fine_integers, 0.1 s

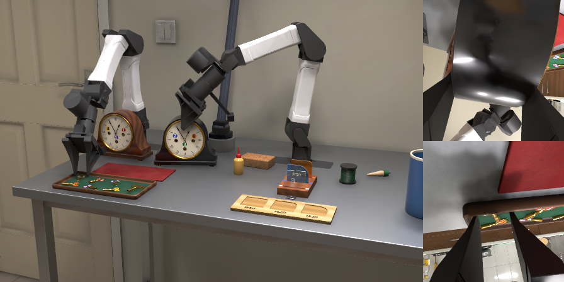R 438 -281 18, 65 19 -73, -27 96 0, 36. L 202 -44 131, 21 -68 -70, 95 30 -1, 75. Camera 1673 613 512, -90 -35 -26, -36 93 -1
43768,-28108,1779,-3254,23778,1324,3600,20169,-4421,13083,14414,19699,-6073,7500

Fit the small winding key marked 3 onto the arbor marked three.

43770,-28108,1781,-3254,23804,1330,3600,20168,-4422,13083,14399,19708,-6056,7284
